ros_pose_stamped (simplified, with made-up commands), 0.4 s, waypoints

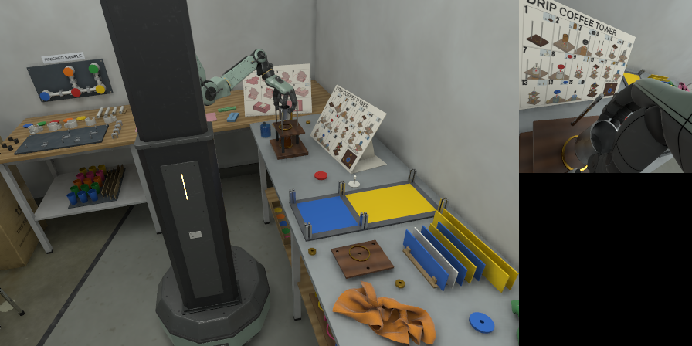R 311 -481 230, 0 1 -100, -65 -76 0, 49, tips 20 22 149, 31 90 150, 8 89 150, -13 51 67. Base. Camera -1233 -145 885, 83 -10 -54, -17 -98 -7
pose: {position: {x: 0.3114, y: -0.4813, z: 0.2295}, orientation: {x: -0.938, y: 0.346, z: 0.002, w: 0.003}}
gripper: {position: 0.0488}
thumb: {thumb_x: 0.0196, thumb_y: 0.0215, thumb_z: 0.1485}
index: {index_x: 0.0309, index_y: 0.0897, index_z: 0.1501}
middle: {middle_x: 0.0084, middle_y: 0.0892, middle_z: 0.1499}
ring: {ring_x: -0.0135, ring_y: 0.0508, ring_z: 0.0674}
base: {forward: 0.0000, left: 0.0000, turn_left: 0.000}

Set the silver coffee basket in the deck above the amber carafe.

pose: {position: {x: 0.3115, y: -0.4808, z: 0.1996}, orientation: {x: -0.938, y: 0.346, z: 0.000, w: 0.002}}
gripper: {position: 0.0342}
thumb: {thumb_x: 0.0206, thumb_y: 0.0338, thumb_z: 0.1466}
index: {index_x: 0.0300, index_y: 0.0819, index_z: 0.1490}
middle: {middle_x: 0.0082, middle_y: 0.0836, middle_z: 0.1487}
ring: {ring_x: -0.0135, ring_y: 0.0508, ring_z: 0.0673}
base: {forward: 0.0001, left: 0.0000, turn_left: 0.000}
